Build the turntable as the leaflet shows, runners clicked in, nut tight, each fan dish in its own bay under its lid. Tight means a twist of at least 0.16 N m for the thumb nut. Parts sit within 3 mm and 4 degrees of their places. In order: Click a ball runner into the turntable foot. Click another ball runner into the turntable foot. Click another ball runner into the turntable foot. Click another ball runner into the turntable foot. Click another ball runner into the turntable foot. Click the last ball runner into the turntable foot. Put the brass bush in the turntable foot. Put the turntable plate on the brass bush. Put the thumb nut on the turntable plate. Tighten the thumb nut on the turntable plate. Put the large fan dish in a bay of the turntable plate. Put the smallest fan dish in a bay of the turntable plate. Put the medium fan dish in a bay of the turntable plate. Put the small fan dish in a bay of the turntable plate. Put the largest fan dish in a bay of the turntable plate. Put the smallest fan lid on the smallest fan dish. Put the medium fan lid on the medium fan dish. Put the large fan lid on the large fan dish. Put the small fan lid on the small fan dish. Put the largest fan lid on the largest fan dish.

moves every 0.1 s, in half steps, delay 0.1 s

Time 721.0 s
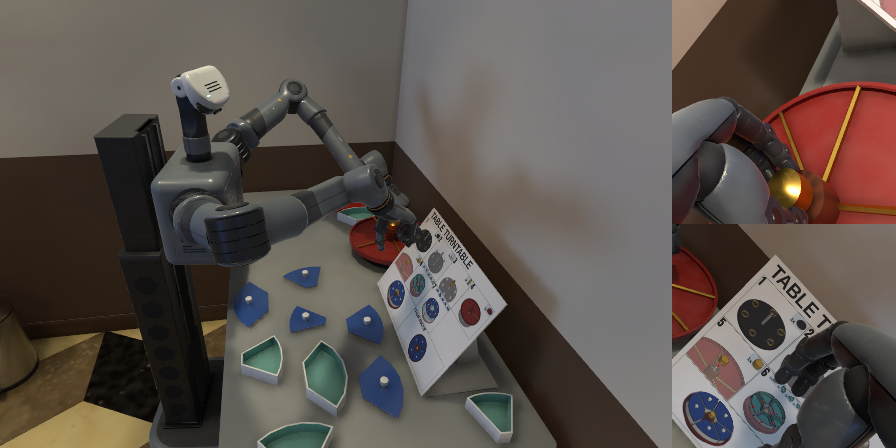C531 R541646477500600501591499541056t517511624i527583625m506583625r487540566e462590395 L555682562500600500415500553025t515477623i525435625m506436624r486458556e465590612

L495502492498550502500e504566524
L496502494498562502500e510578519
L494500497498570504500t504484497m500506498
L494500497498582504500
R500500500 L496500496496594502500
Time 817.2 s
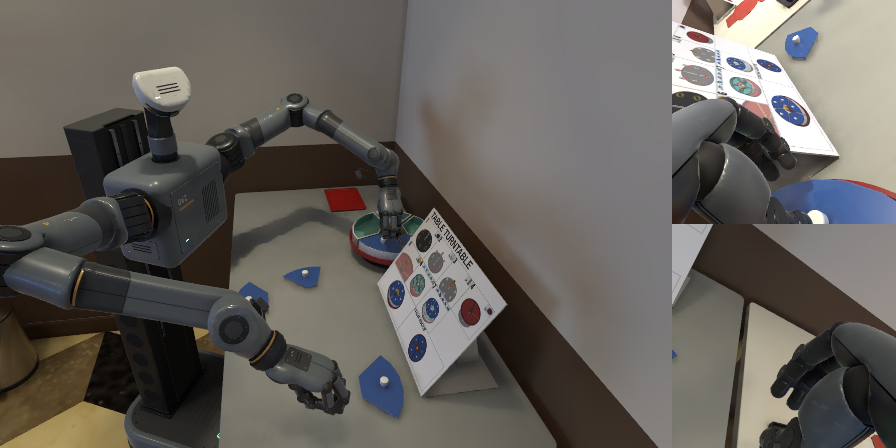C531 R496658369517599497597483482026t516525623i525568624m506568624r487540567e377595381 L543672534502600498482503598039t516482624i526427624m506426624r487459562e469597603

L489510395500482502500e530484457
L489520395500482500500r500500501e534480447
L489522395500480498500r500500501e535478439
L489524395500480498500e534474429
L489524395500482500500e533470415
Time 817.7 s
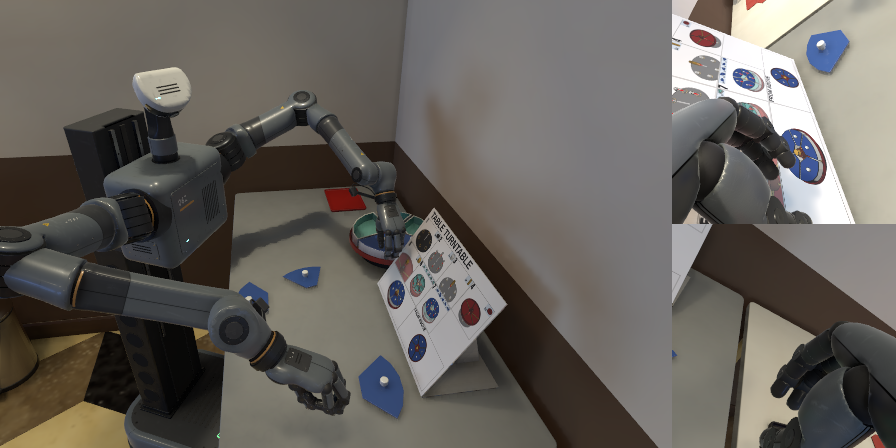C531 R496658369517599497597483482026t516525623i525568624m506568624r487540567e377595381 L541673506501600499466501594040t517481624i526426624m506426624r487460566e477593591

L489524395500482500500
L491522396500480498500e526476401
L491524396500480498500e524496410
L491524394500480498500
L491524394500482498500
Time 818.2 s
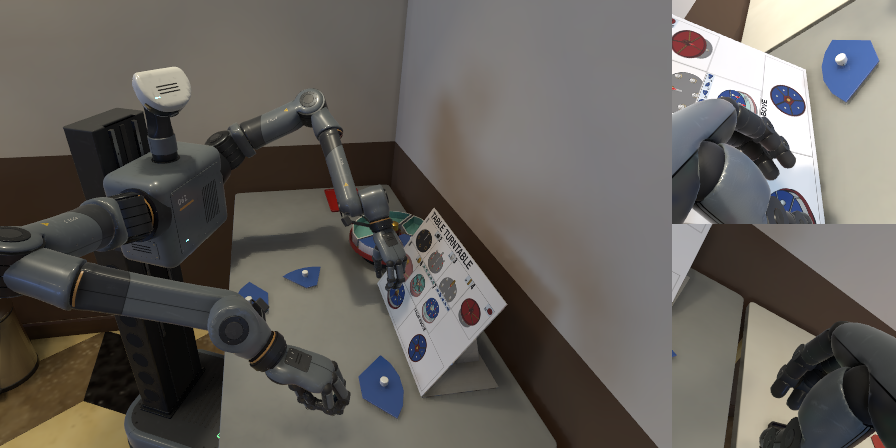C531 R496658368517599497597483482026t516525623i525568624m506568624r487540567e377595381 L538679478501600500450500587040t517481624i526426624m506426624r487460567e485587566

L493522392500482500500
L493524394500480500500
L491524394498480498500e507542413
L491522394498482498500e498542408
L491522394500482498500e490544403
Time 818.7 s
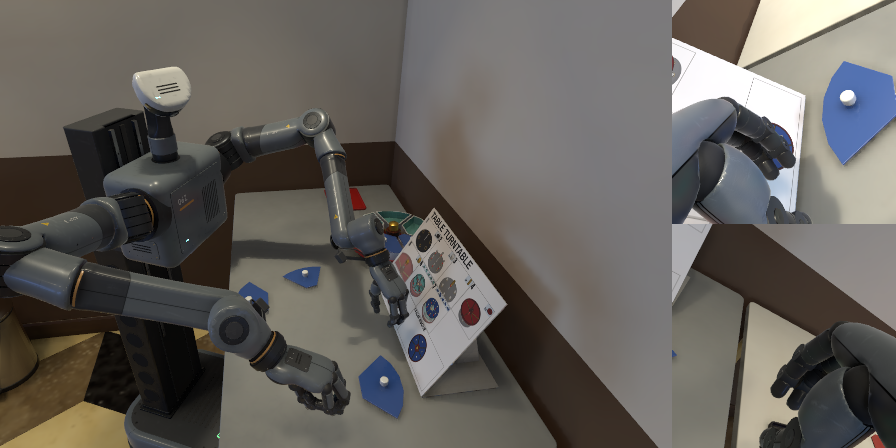C531 R496659368517599497597483482026t516525623i525568624m506568624r487540567e377595381 L535686450500600500436500577040t517481624i526426624m506426624r487460567e489596544

L491524394500480500500e481552399
L491524396500480500500e471556400
L492522404500482498500e464558407
L494524430500488498500e466552431
L496526458500492498500
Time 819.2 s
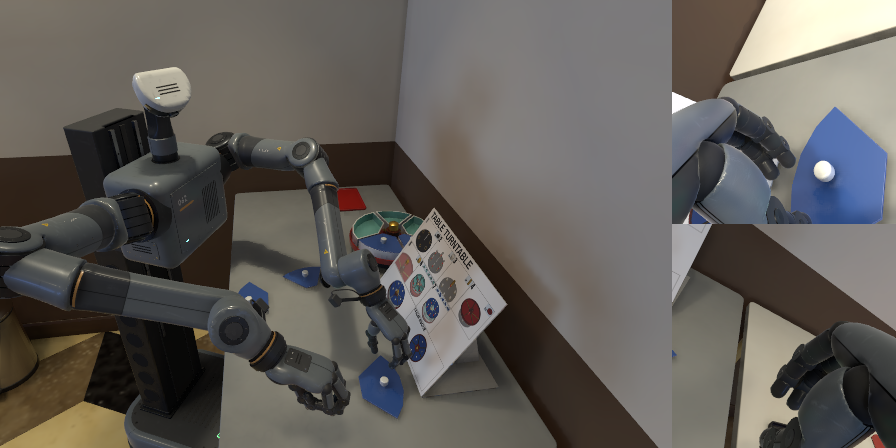C531 R496658368517599497597483482026t516525623i525568624m506568624r487540567e377595381 L532691422500600501424499565040t517481624i526426624m506426624r487460567e483609518

L500518482
R502498504 L502506496
hold
hold
R498500498 L500500500
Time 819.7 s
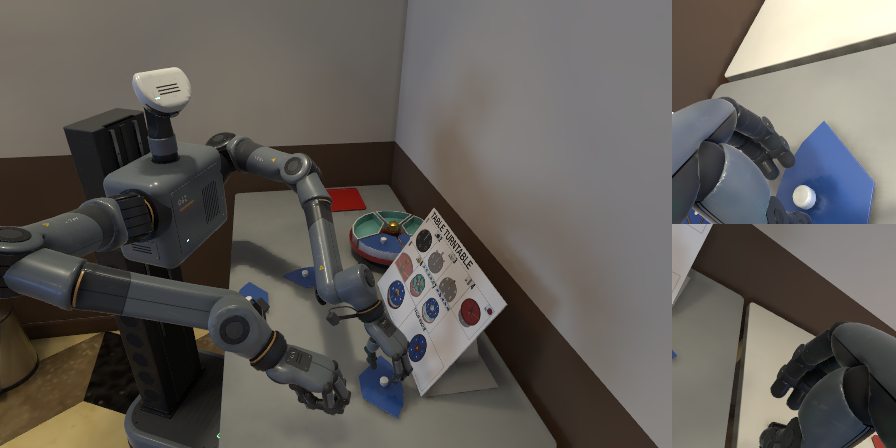C531 R496658369517599497597483482026t516525623i525568624m506568624r487540567e377595381 L531695417500600500422500562040t517481624i526426624m506426624r487460567e479615511

hold
hold
L502502500
hold
hold
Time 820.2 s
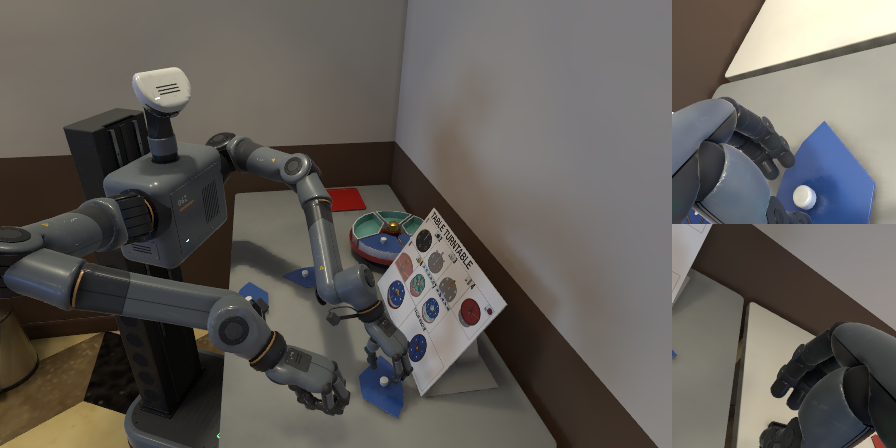C531 R496658369517599497597483482026t516525623i525568624m506568624r487540567e377595381 L532695417500600500422500563040t517481624i526426624m506426624r487460567e479616511

hold
L500508498498500500500t500494500i500504500m500505500
L500518498
L500526498i500504500
L502526500t500495500i500504500m500505500
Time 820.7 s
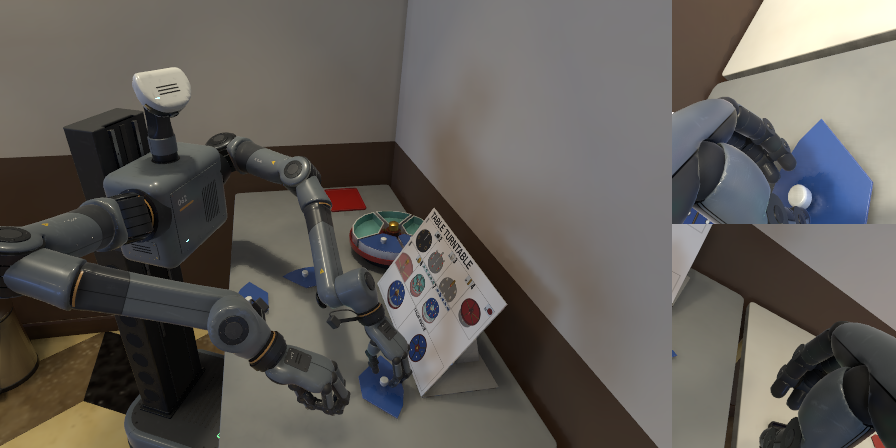C531 R496658369517599497597483482026t516525623i525568624m506568624r487540567e377595381 L532698416500600500422500563031t517476624i526429624m506430624r487460567e479618511

L502522500t500495500i500504500
L500514500500500498500i500504500m500505500
L498508500t500496500i500504500m500505500
Lt500495500i500504500m500505500
Lt500495500i500504500m500505500
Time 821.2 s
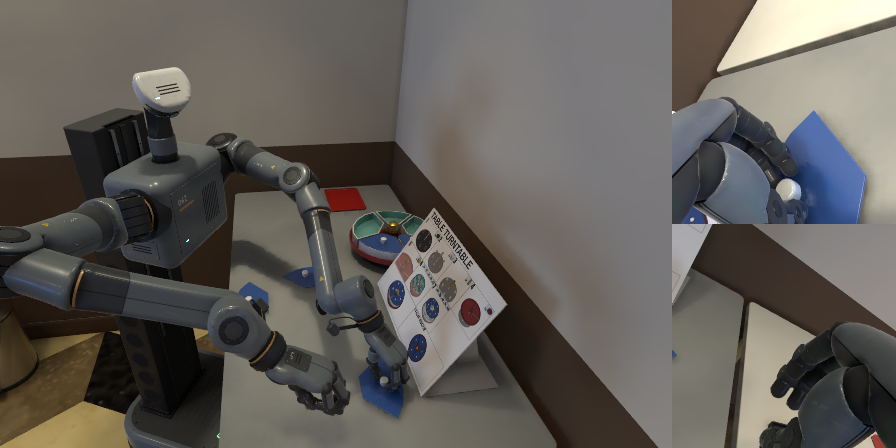C531 R496658368517599497597483482026t516525623i525568624m506568624r487540567e377595381 L532702416501600500422501563019t517471624i525435625m506437624r487460567e478621510

Lt500501500i500504500m500505500
Li500505500m500500499
Li500505500m500499499
Lt500497499i500501500m500501500
Lt501492498i500501499m500503500r500500499
Lt501490498i500502499m500505499r500500497
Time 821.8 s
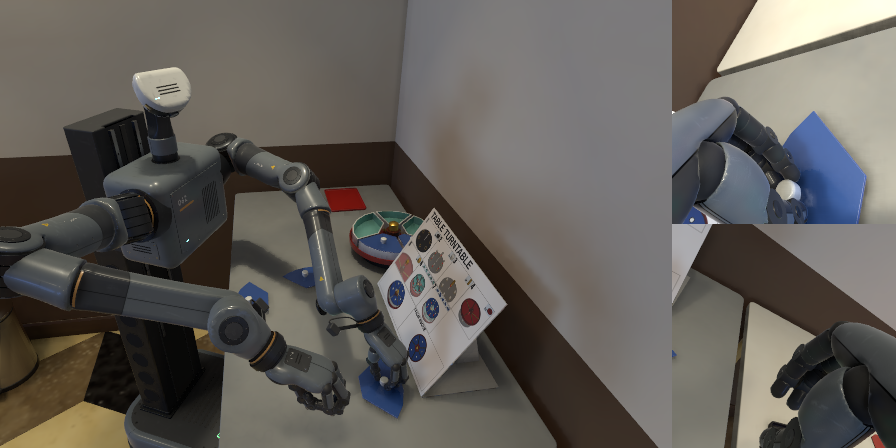C531 R496658368517599497597483482026t516525623i525568624m506568624r487540567e377595381 L532702416501600500422501563015t516471624i525440625m506439624r487460567e478621510

L500496502t501492498m500503499
L499478508t501492498i500503499m500504499r500500497
L496460518t501492498i500504498m500504498r500500497
L488458545t501491498i500505498m500505498r500500497e526428550
L480464576r500500497e534420571
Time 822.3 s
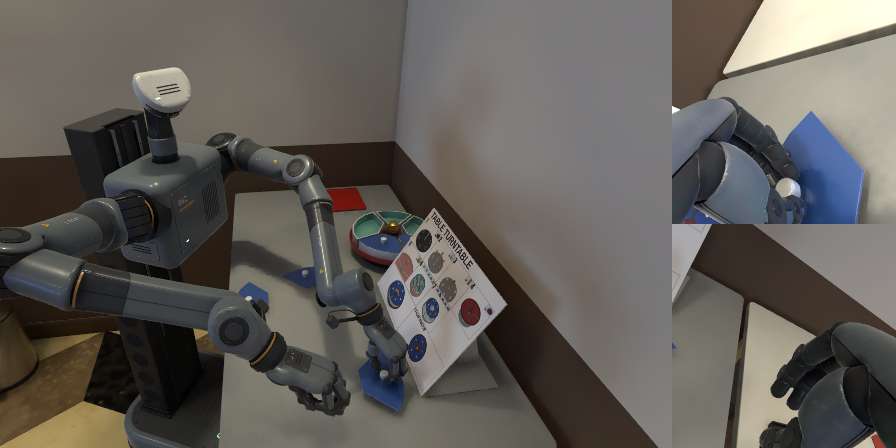C531 R496659368517599498597483482026t516525623i525568624m506568624r487540567e377595381 L531697419501600499422501563012t517469623i525440624m506440625r487460562e480617513

L476472596500498502500t500490497m500505498r500500497e534426587
L473476603498498502500t501489497i500505499m500506498e526434592
L473478605i500506499r500499498
L475476603t501489497m500506497
L479476604500498502500r500499499
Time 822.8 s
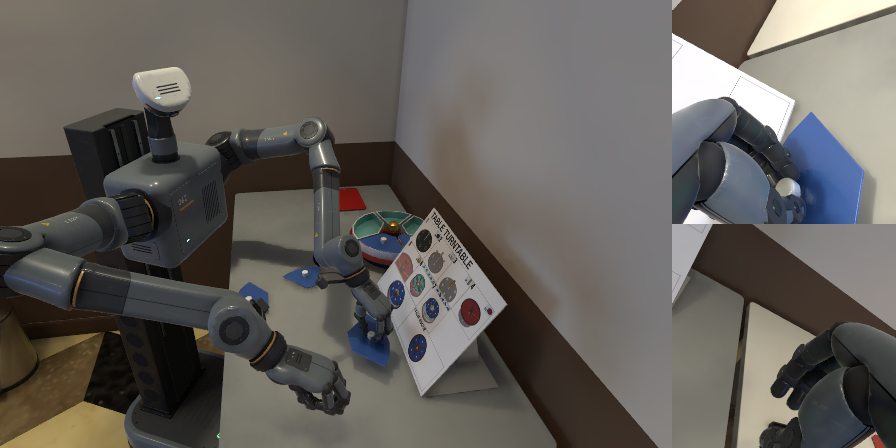C531 R496659369517599498597483482026t516525623i525568624m506568624r487540567e377595381 L525690444501600498421502562012t517468623i525440625m506441625r487459558e488598536

L481478606r500499499e496464597
L483478608
L485476606
L489476607
L493478607500498502500
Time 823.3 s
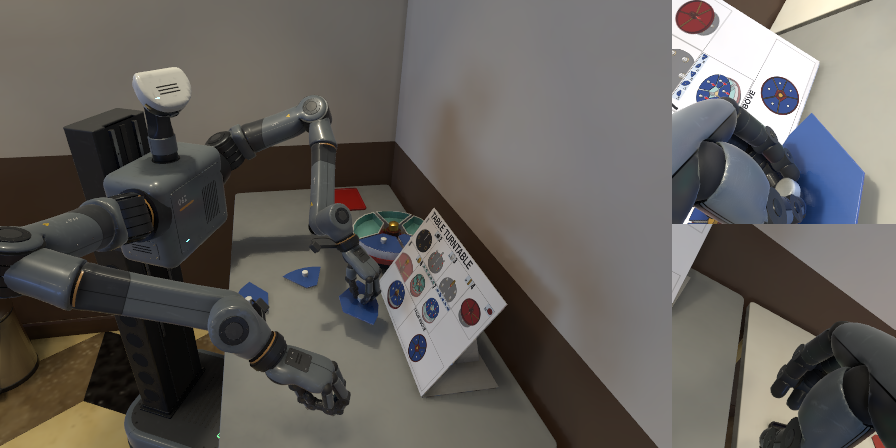C531 R496659368517599498597483482026t516525623i525568624m506568624r487540567e377595381 L520684472501600498421502561012t517468624i525440625m506441624r487458557e486590563

L497476605r500499499
L499476606e453506606
L505474604e447514603
L511476605502498502500e438514598
L519474605e433512586
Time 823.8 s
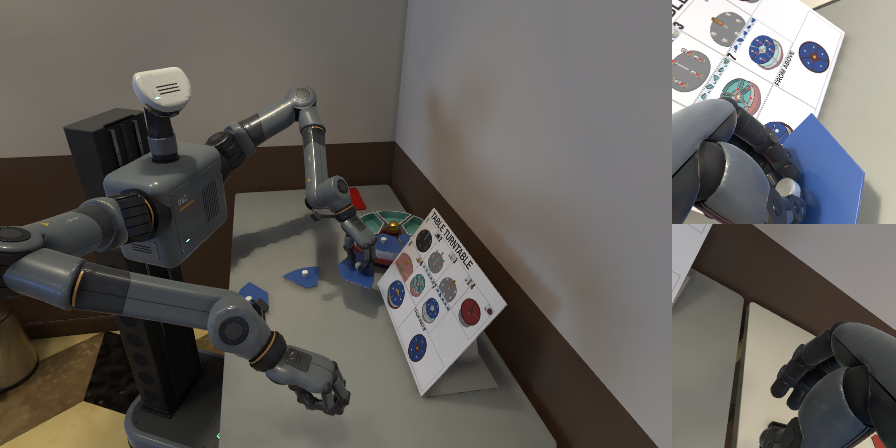C531 R496658369517599498597483482026t516525623i525568624m506568624r487540567e377595381 L521677500501600497420502560012t517468624i525440625m506441624r486457556e475590592

L525474604500498500500e430516576
L535474599500498500500e437514560
L540474595
R500500500 L552472588
L563474583502498502500
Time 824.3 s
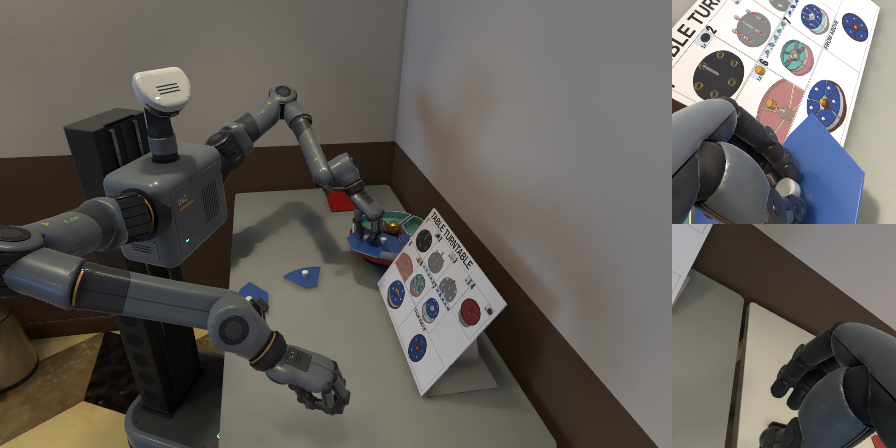C531 R496658369517599497597483482026t516525623i525568624m506568624r487540567e377595381 L529671527501600497419502559012t517468624i525440625m506441624r486457556e458594610

L573474574
L580474567500498500500
L584476563
L584478563
L585480561
